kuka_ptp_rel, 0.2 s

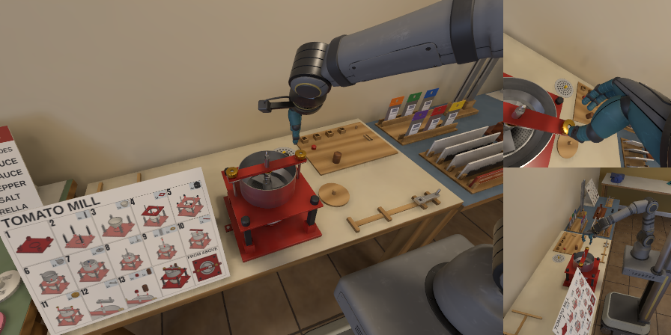R joints -36 5 -5 111 -40 49 77, 463 148 1078, 0 -1 -100, 92 -40 0, 40, tips 13 13 105, 18 66 105, 4 66 105. Torso joints 589. Base. Camera 41 370 1409, 71 -18 -68, -30 -95 -6

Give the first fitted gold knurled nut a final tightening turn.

PTP_REL {A1 0.86, A2 -1.21, A3 0.28, A4 0.78, A5 3.45, A6 -4.91, A7 -10.01}
GRIP(40.1)
